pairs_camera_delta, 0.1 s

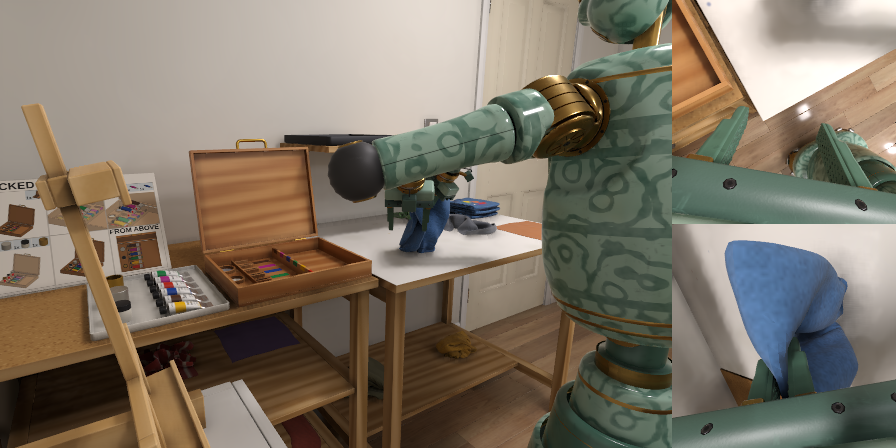R 287 -58 1305, -30 69 66, 43 72 -55, 8. L 178 2 1020, 8 75 65, 99 3 -15, 70. Base. Camera 397, 0 -97 -23

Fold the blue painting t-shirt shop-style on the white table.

R: position x=+8 y=+14 z=-9 rotation rx=+2.5 ry=-0.4 rz=+1.5 grip=-4 | L: position x=+0 y=+0 z=+0 | base forward=+0 left=+0 turn_left=+0.0
